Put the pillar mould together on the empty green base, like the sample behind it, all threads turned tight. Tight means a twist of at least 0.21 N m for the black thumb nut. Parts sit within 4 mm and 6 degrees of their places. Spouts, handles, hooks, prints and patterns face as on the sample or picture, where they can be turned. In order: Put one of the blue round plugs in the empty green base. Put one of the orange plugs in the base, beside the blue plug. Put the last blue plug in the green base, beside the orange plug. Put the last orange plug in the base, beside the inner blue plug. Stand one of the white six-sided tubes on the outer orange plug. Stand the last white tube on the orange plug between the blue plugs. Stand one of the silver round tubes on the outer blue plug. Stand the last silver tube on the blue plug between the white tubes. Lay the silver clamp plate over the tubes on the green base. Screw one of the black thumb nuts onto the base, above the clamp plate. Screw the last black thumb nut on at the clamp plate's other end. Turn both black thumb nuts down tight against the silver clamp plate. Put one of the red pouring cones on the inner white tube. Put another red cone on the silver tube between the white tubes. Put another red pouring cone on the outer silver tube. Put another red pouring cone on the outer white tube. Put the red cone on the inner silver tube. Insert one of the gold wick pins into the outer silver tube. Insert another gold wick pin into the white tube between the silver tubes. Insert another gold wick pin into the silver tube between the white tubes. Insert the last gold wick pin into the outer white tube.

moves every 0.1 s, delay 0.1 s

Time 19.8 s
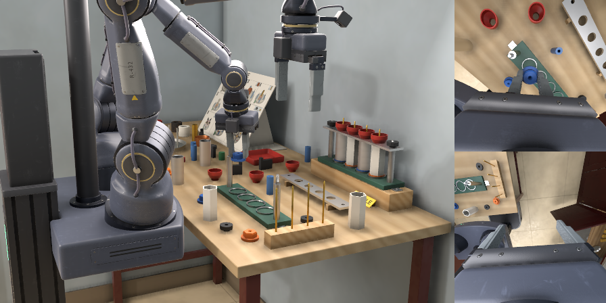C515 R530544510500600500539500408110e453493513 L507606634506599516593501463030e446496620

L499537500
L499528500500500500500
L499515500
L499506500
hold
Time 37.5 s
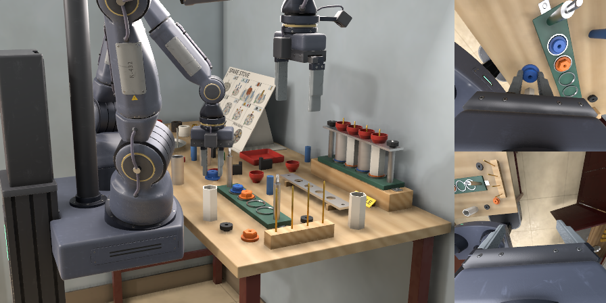C515 R530544510500600500539500408110e453493513 L490611620500600500599500489030e440494620

L537490484
L538504484
L536516485
L533527486499500499500
L527533488
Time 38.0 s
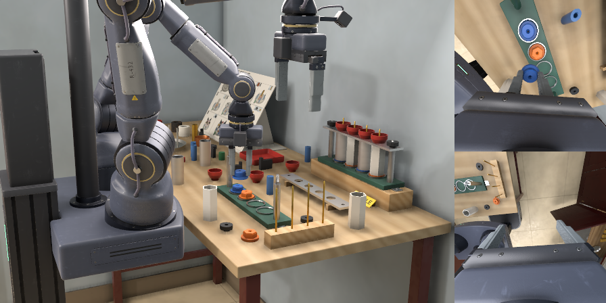C515 R531544510500600500539500408110e453493513 L511613611499600500599501489030e454501611

L519530492
L513524495
L507514497
L503506499
hold
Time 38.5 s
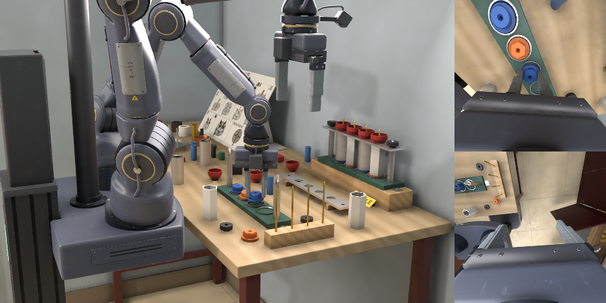C515 R531544510500600500539500408110e452493513 L518624608500600500599500490030e464508608

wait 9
L498499501
hold
hold
hold
L499501500
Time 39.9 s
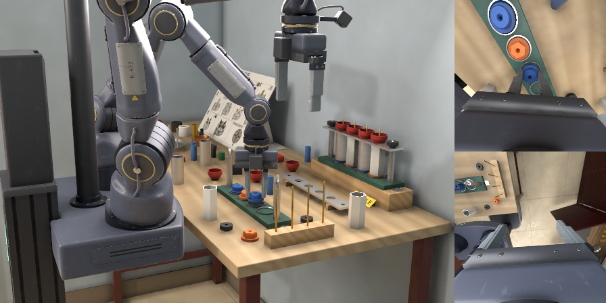C515 R530544510500600500539500408110e453493513 L518624608500600500599500490030e464508608

L499503500
L499506500
L499508500501499500500
L499507500
L500504500500500499500
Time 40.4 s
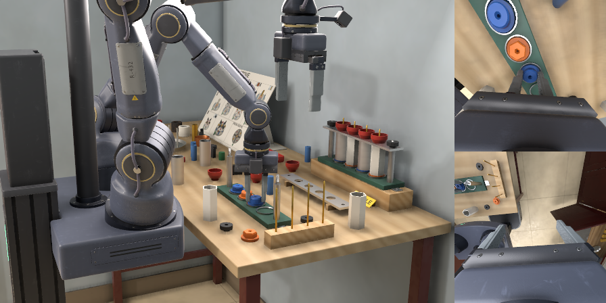C515 R531544510500600500539500408110e453493513 L518627608500600501600500490030e466510607

hold
hold
hold
L499501501500500500514
hold
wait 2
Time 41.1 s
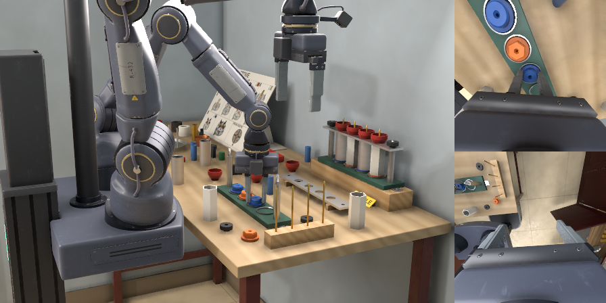C515 R530544510500600500539500408110e453493513 L518627608500600501600500490030e466510607

hold
hold
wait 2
R498500501500499500460 L499498500
R496502502500498500460 L499496500
R490507504500495500460 L497488501
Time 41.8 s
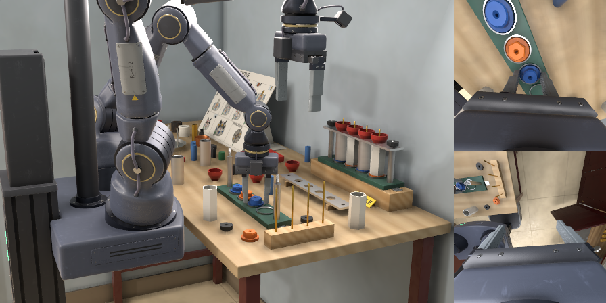C515 R530544510500600500540500408110e452493513 L518628608500600501600500490044e466510607

R484513506500491500500 L495479502
R477520509500487500460 L490469504
R473526511500483499466 L485461506
R472528513500481499500 L477459509
R472529514500480500500 L470460512
